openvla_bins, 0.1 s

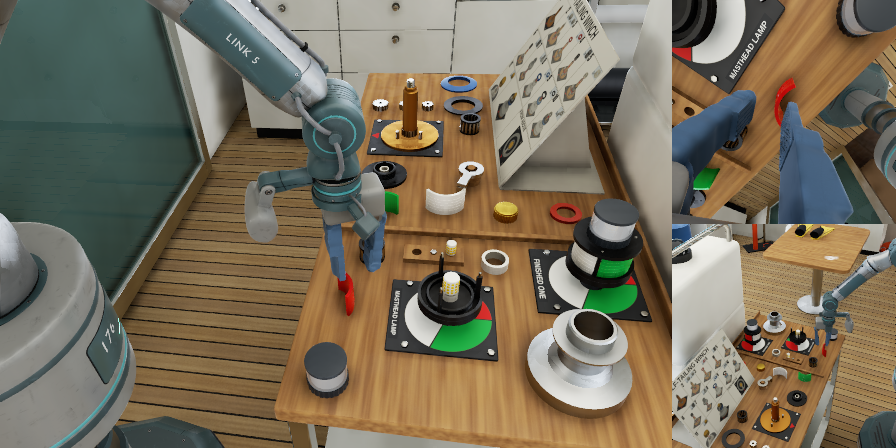R 11 65 795, 6 77 64, -97 19 -13, 32. Camera 634, -7 -76 -64

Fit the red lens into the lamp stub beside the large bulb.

128 133 131 128 128 128 61
